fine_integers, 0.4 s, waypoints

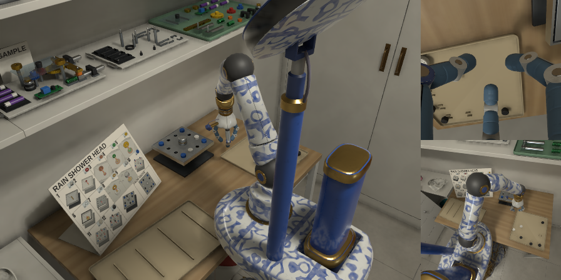R 432 -236 131, 0 -7 -100, 72 -69 5, 37, tips 0 -27 147, 23 13 146, -23 13 146. Base. Camera -408 829 1118, 53 -61 -59, -76 -65 -2
43214,-23607,13095,28288,12116,-426,3718,0,-2689,14657,2290,1329,14648,-2282,1330,14647,0,0,0

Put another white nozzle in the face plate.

28022,-26194,7327,26424,14737,-1019,3691,0,-2670,14637,2266,1326,14649,-2258,1327,14648,-4,1,1
